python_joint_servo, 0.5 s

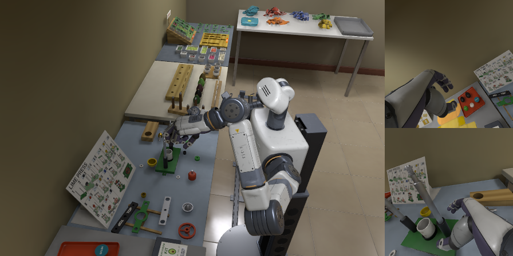R joints -13 40 29 86 95 -58 -2, 470 -477 858, 28 75 -60, 94 -34 2, 77, tips 15 0 125, 23 93 125, 6 93 125, -10 40 62, -22 39 56. L joints 124 52 -58 96 87 -100 34, 474 256 1452, 31 -7 -95, -93 20 -32, 30, tips 15 -24 124, 24 -69 125, 6 -69 125, -10 -40 66, -21 -39 60. Torso joints 712. Base. Camera 523 991 2088, -10 -78 -62, -99 11 2
right.servo_j([-0.228, 0.695, 0.507, 1.501, 1.661, -1.018, -0.028])
right.gripper.move(0.077)
right.move_thumb(0.015, 0.000, 0.125)
right.move_index(0.023, 0.093, 0.125)
right.move_middle(0.006, 0.093, 0.125)
right.move_ring(-0.010, 0.040, 0.062)
right.move_little(-0.022, 0.039, 0.056)
left.servo_j([2.173, 0.908, -1.011, 1.679, 1.511, -1.749, 0.591])
left.gripper.move(0.030)
left.move_thumb(0.015, -0.024, 0.124)
left.move_index(0.024, -0.069, 0.125)
left.move_middle(0.006, -0.069, 0.125)
left.move_ring(-0.010, -0.040, 0.066)
left.move_little(-0.021, -0.039, 0.060)
torso.move(0.712)
base.move(0.000, 0.000, 0.000)

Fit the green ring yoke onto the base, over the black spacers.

right.servo_j([-0.262, 0.916, 0.568, 1.744, 1.590, -1.090, 0.313])
right.gripper.move(0.078)
right.move_middle(0.006, 0.094, 0.125)
right.move_ring(-0.010, 0.040, 0.065)
right.move_little(-0.022, 0.040, 0.059)
left.servo_j([1.940, 1.084, -1.073, 1.958, 1.508, -1.563, 0.656])
left.move_thumb(0.015, -0.025, 0.124)
left.move_little(-0.021, -0.039, 0.059)
